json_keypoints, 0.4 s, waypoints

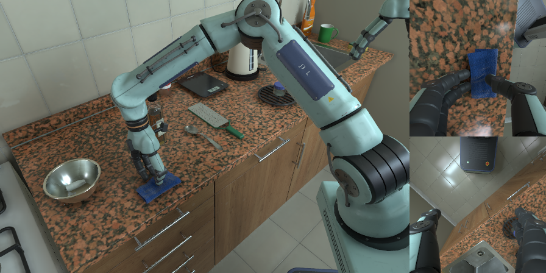R 532 24 297, 0 0 -100, 0 100 0, 152, tips 0 -92 177, 15 90 178, -15 90 178. L 195 752 38, -11 -11 -99, -67 -73 16, 30, tips 0 27 177, 15 -26 178, -15 -26 178. Camera -369 537 658, 77 7 -63, 7 -100 -2
{"right": {"points": [532.0, 23.6, 416.8, 531.8, -62.5, 296.7, 531.9, 109.8, 296.8], "thumb": [0.0, -91.8, 176.7], "index": [15.2, 90.1, 178.2], "middle": [-15.2, 90.1, 178.2]}, "left": {"points": [208.6, 764.8, 156.2, 178.5, 733.5, 41.6, 212.2, 770.0, 33.8], "thumb": [0.0, 27.0, 176.5], "index": [15.2, -25.8, 177.8], "middle": [-15.2, -25.7, 177.9]}}

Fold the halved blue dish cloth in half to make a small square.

{"right": {"points": [531.4, 23.0, 417.1, 531.3, -63.0, 297.0, 531.4, 109.3, 297.2]}, "left": {"points": [200.1, 755.0, 185.2, 186.8, 731.2, 65.6, 213.4, 774.1, 64.8], "thumb": [0.0, 27.1, 176.5], "index": [15.2, -25.9, 177.7], "middle": [-15.2, -26.0, 177.9]}}
